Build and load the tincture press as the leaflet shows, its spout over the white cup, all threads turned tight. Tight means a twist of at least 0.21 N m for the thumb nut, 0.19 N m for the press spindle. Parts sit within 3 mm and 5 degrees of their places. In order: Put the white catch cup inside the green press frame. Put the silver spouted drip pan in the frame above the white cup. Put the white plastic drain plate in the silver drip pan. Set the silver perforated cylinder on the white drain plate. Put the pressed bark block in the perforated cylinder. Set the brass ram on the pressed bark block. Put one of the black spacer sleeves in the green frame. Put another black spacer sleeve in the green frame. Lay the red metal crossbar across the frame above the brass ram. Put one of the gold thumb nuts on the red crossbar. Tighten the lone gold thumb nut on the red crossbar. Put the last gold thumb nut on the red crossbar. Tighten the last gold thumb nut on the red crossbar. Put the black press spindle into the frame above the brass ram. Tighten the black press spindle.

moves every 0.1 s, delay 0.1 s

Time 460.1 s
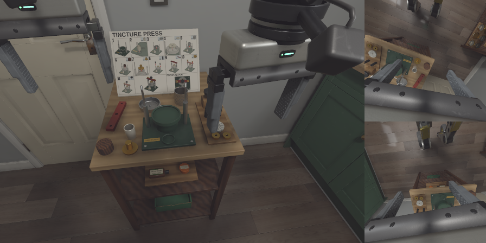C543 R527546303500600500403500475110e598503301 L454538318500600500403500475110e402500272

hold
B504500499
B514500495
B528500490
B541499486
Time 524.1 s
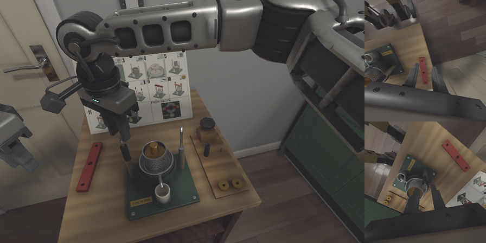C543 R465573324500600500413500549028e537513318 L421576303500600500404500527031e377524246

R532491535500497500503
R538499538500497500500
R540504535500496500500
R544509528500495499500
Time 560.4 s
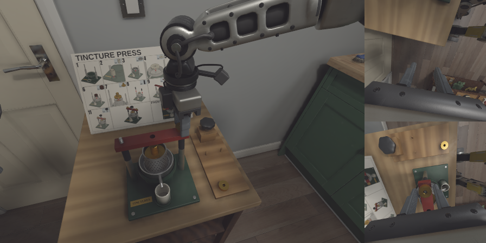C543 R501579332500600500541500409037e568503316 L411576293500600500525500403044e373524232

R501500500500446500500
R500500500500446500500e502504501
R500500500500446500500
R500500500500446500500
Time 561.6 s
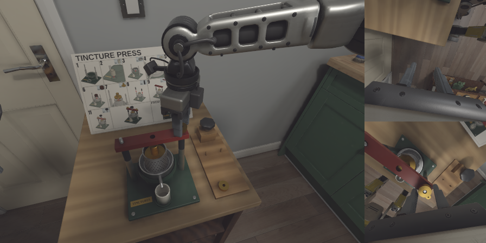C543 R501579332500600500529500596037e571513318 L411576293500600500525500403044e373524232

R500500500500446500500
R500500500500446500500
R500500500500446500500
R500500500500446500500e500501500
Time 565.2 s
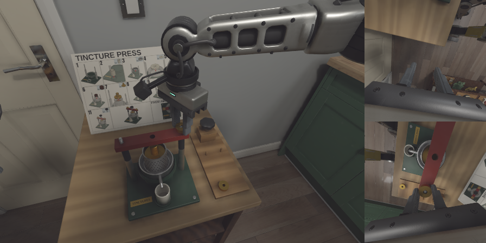C543 R501579332500600500440500580029e571515318 L411576293500600500525500403044e373524232

R500500500500555500500e498494499
R500500500500554500500
R500500500500554500500
R500500501500554500500e498493499
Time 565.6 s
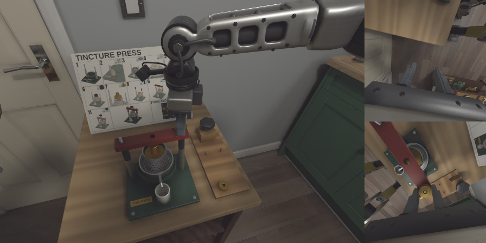C543 R501579332500600500517500598029e571513318 L411576293500600500525500403044e373524232

R500500501500554500500
R500500501500554500500
R500500501500554500500
R500500501500555500500e498492498
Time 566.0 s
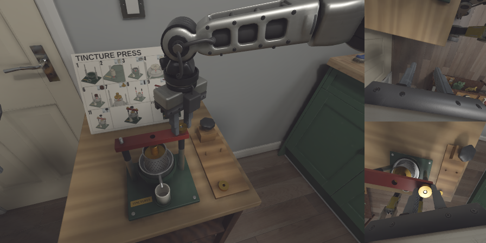C543 R501579332500600500583500555029e570511318 L411576293500600500525500403044e373524232

R500500501500555500500
R500500501500554500500
R501500501500554500500
R501500501500554500500
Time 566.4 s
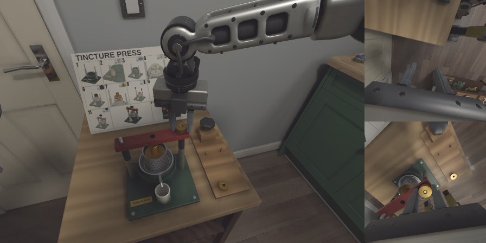C543 R501579332500600500597500477029e570508317 L411576293500600500525500403044e373524232

R501500501500554500500e497489497
R501500501500554500500
R501500501500553499500
R501500501500543499500
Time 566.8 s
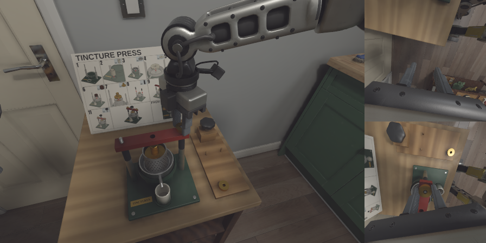C543 R501579332499600500550500414029e569504316 L411576293500600500525500403044e373524232

R501500501500531500510
R501500501500517500508
hold
hold
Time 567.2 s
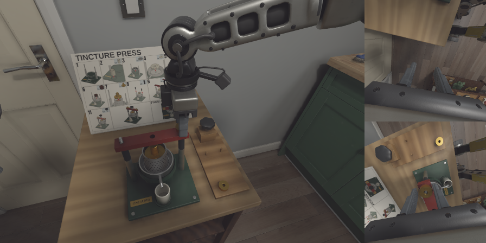C543 R501579332500600500513500401037e568502315 L411576293500600500525500403044e373524232

R500500499500498500500
R500500499500492500500
R500500500500483500500
R500500500500467500500
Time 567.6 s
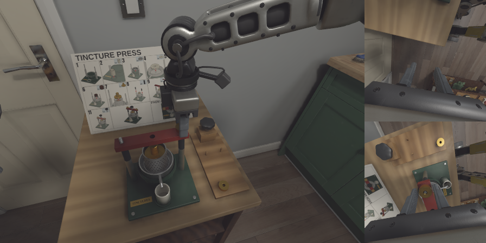C543 R501579332500600500522500402037e568503315 L411576293500600500525500403044e373524232

R500500500500453500500
R500500500500447500500
R500500500500446500500
R500500500501446500500e501504501
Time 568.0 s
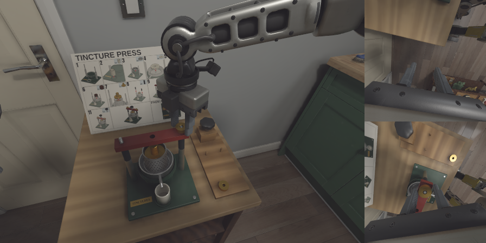C543 R501579332500600500579500439037e569506316 L411576293500600500525500403044e373524232

R500500500500446500500
R500500500500446500500
R500500501500446500500
R500500500500446500500
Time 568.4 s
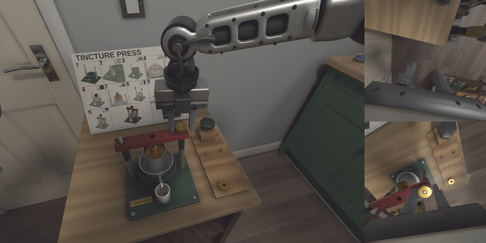C543 R501579332500600500600500506037e570509317 L411576293500600500525500403044e373524232

R499500500500446500500
R500501500500446500500e501504501
R500500500500446500500
R500500500500446500500
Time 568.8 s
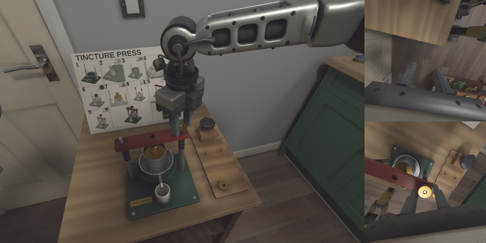C543 R501579332500600500556500583037e570512318 L411576293500600500525500403044e373524232

R500500500500446500500
R500500500500446500500e502502500
R500500500500446500500
R500500500500446500500
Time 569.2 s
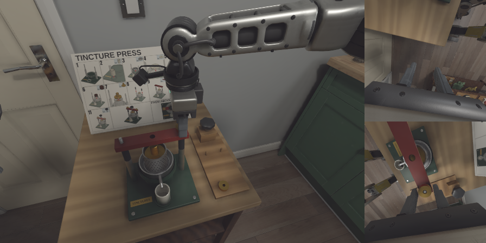C543 R501579332500600500478500598037e571514318 L411576293500600500525500403044e373524232

R500500500499446500500
R500500500500446500500
R500500500500446500500
R500500500500446500500e501501500
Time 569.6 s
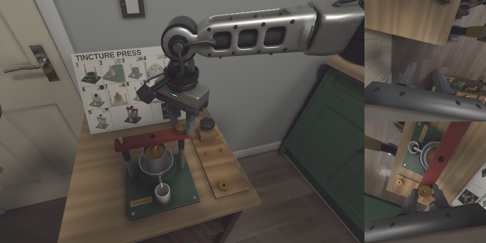C543 R501579332500600500414500551037e571516319 L411576293500600500525500403044e373524232

R500500500500446500500
R500500500500446500500
R500500500500448500500
R500500500500457500500
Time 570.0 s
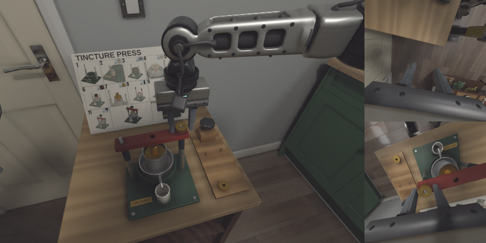C543 R501579332500600500404500473037e572518319 L411576293500600500525500403044e373524232

R500500500500469500500
R500500500500483500500
hold
hold
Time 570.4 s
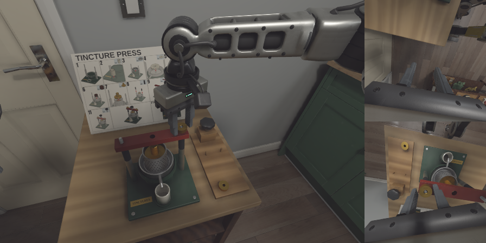C543 R501579332500600500421500438037e572519319 L411576293500600500525500403044e373524232

R500500500500500500486
hold
hold
hold
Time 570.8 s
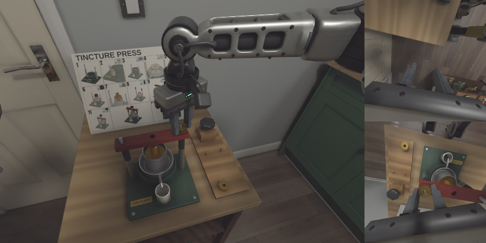C543 R501579332500600500421500438029e572519319 L411576293500600500525500403044e373524232

hold
R500500500500501499493
R500500500500501499504
R501500501500500500500
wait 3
R500500500500508500500
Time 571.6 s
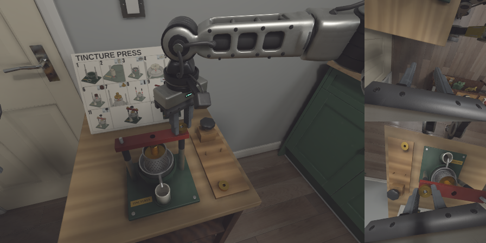C543 R501579332500600500421500439029e572519319 L411576293500600500525500403044e373524232

R500500501500518500500e501495499
R500500501500533500500
R501500501500547500500
R501500501500553500500
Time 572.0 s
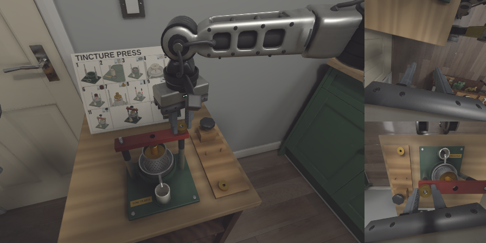C543 R501579332500600500411500454029e571518319 L411576293500600500525500403044e373524232

R501500501500554500500
R501500501500554499500e500493499
R500500501500555499500
R500500500501555499500
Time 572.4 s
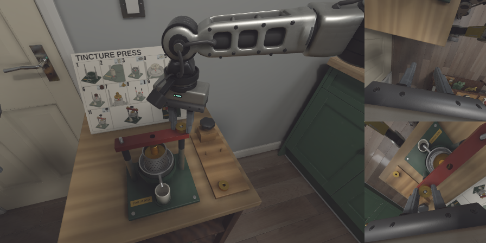C543 R501579332500600499408500540029e571516319 L411576293500600500525500403044e373524232

R500500500501554500500
R500500500500554500500
R500500500500554500500e500495499
R500500500500554500500
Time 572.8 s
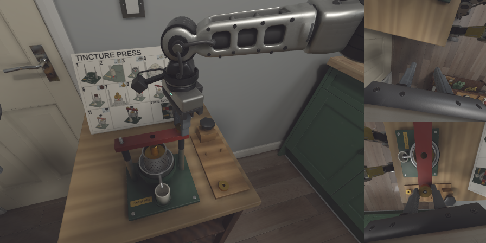C543 R501579332500600500467500594029e571515318 L411576293500600500525500403044e373524232

R500500501500554500500
R500500501500554500500e500492498
R500500501500554500500
R500500501500555500500
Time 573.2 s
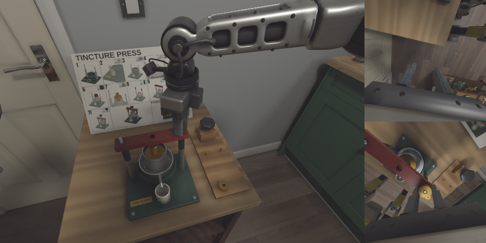C543 R501579332500600500546500589029e571512318 L411576293500600500525500403044e373524232

R500500501500555500500
R500500501500554499500
R500500501500554499500
R501500500501554500500e498491498
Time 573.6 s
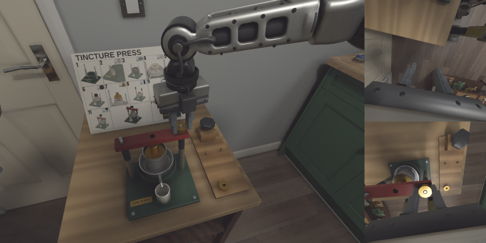C543 R501579332500600500593501537029e570510317 L411576293500600500525500403044e373524232

R501500500501554500500
R500500500500554500500
R500500500500554500500
R500500500500554500500e497490497
